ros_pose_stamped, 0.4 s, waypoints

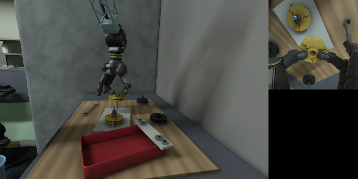R 645 288 130, 0 0 -100, -77 64 0, 25, tips 0 -27 159, 30 94 176, 0 22 160, -30 107 171. Camera 629 -373 299, 16 96 -21, 99 -16 2
pose: {position: {x: 0.6447, y: 0.2879, z: 0.1304}, orientation: {x: -0.427, y: 0.904, z: -0.002, w: 0.001}}
gripper: {position: 0.0253}
thumb: {thumb_x: 0.0000, thumb_y: -0.0269, thumb_z: 0.1586}
index: {index_x: 0.0303, index_y: 0.0940, index_z: 0.1759}
middle: {middle_x: 0.0000, middle_y: 0.0217, middle_z: 0.1604}
ring: {ring_x: -0.0303, ring_y: 0.1069, ring_z: 0.1710}

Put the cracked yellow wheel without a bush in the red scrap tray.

pose: {position: {x: 0.6384, y: 0.2486, z: 0.1710}, orientation: {x: -0.385, y: 0.923, z: 0.001, w: 0.000}}
gripper: {position: 0.0103}
thumb: {thumb_x: 0.0000, thumb_y: -0.0159, thumb_z: 0.1524}
index: {index_x: 0.0303, index_y: 0.0941, index_z: 0.1758}
middle: {middle_x: 0.0000, middle_y: 0.0050, middle_z: 0.1522}
ring: {ring_x: -0.0303, ring_y: 0.1066, ring_z: 0.1711}
